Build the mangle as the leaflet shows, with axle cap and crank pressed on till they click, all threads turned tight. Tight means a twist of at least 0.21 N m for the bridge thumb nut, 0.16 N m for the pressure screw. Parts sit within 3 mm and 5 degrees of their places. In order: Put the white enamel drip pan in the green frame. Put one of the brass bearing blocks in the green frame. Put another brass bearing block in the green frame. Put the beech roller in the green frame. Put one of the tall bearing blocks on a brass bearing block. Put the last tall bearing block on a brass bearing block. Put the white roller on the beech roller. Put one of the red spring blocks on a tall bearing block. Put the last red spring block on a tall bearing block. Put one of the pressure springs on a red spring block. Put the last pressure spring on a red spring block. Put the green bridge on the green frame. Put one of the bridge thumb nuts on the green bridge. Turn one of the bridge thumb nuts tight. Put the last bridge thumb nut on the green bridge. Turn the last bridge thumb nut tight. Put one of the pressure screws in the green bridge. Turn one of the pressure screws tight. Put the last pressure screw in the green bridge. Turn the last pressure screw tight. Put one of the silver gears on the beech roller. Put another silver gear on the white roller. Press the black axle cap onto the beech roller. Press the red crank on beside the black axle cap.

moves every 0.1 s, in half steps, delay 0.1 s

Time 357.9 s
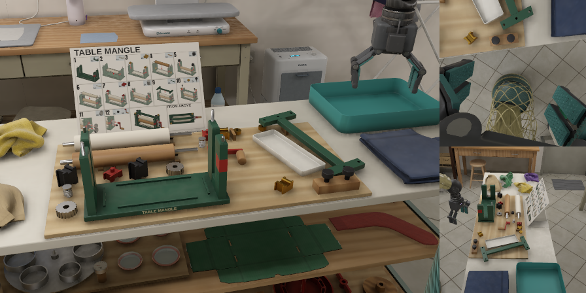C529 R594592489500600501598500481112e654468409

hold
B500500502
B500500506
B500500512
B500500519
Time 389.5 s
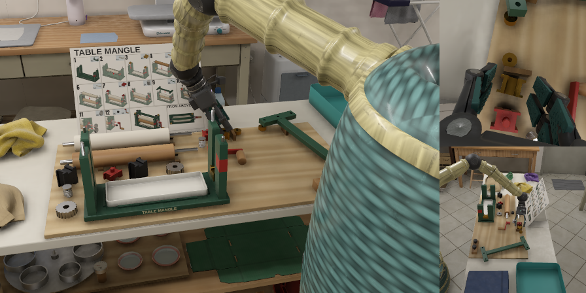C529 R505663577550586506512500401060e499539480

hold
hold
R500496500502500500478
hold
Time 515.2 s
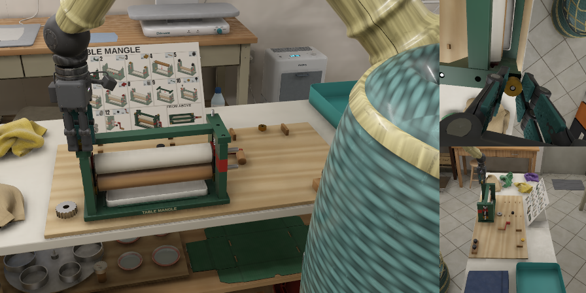C529 R427619468499600499497499400023e506482424

hold
hold
R502500498500500500500
hold
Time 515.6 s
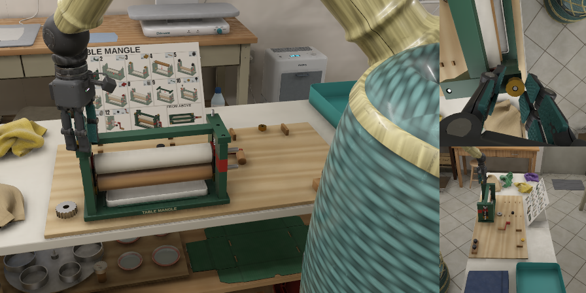C529 R427619469500600500481500402034e503483418

hold
R500500500
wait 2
R500500498500454500500e516496536
R500500498500408500500
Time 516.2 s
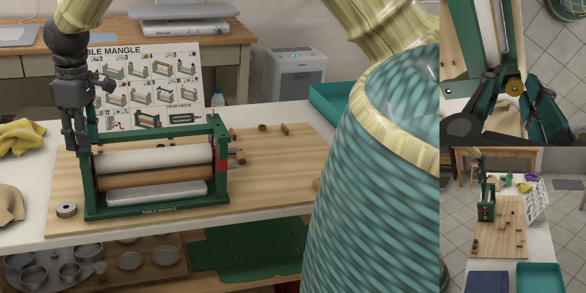C529 R427619469500600500481500402034e503482418

R500500502498392500500
R500500502498392500500e536498584
R500500498500392500500
R500500498500392500500e534508581
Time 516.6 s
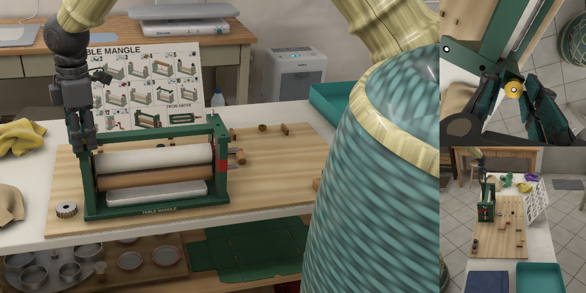C529 R427619469500600500553500415034e510481434

R500500498498392500500
R500500500498392500500e534518583
R500500500500392500500
R500500498500392500500e531526577
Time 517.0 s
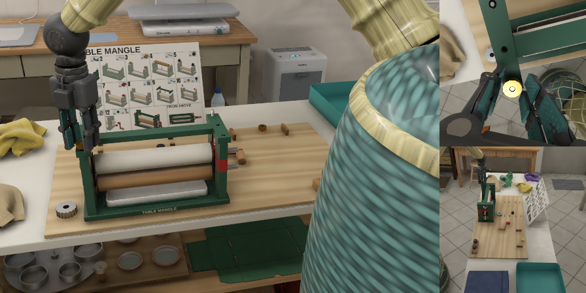C529 R427618469500600500598500482034e518484451

R500500496500392500500
R500500500498392500500
R502502500498392498500e527540571
R500500498500392500500
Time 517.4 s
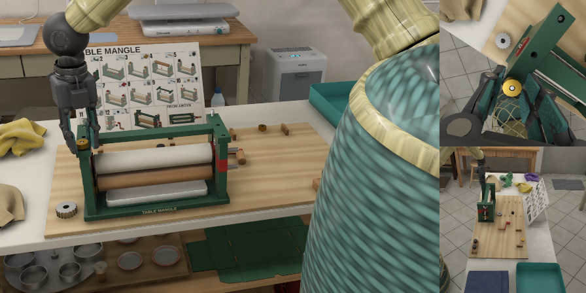C529 R427618468500600500580500560034e524490467

R500500498500392500500e524542564
R500498498498392500500
R500502500498392500500
R500502500498392500500e516544548
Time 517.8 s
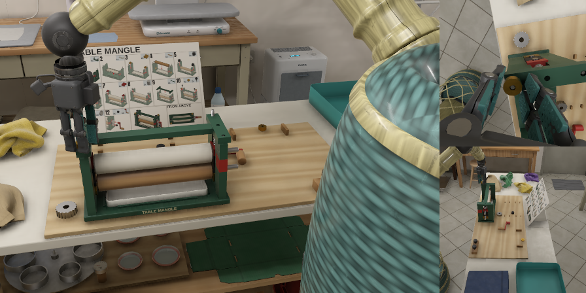C529 R427618468500600500511500599034e529499481

R500500498500392500500
R500500498500392500500e513544541
R500500498498392500500
R500500498498392500500e512544537
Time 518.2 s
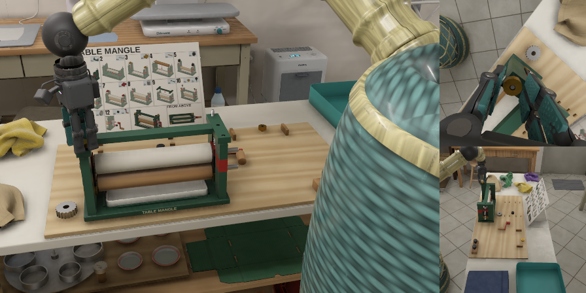C529 R427618468500600500435500576034e532508490

R500500498500392500500
R500500498500392500500e509538527
R500500498498392500500
R500500500498398500500e509534523
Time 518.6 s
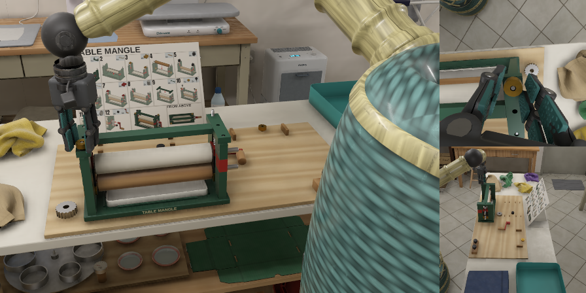C529 R427618468500600500400500503034e535517497

R500500500500436500500
R500500498500478500500
hold
R500500498500502500479
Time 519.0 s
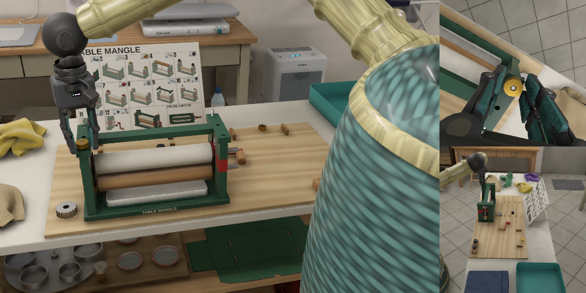C529 R427618469500600500410500456034e536521500

hold
hold
hold
R500500500500506500500
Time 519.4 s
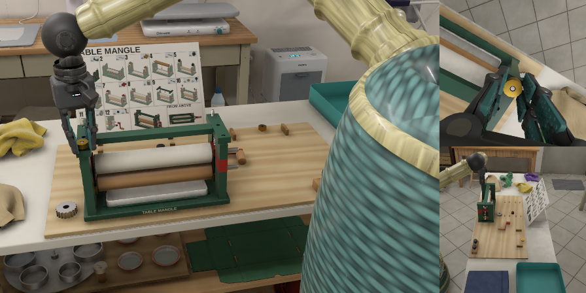C529 R427619468500600500410500456025e536521500

R500500500500544500500e499488494
R500500500502584500500
R500500500502604500500e493466479
R500500500502608500500
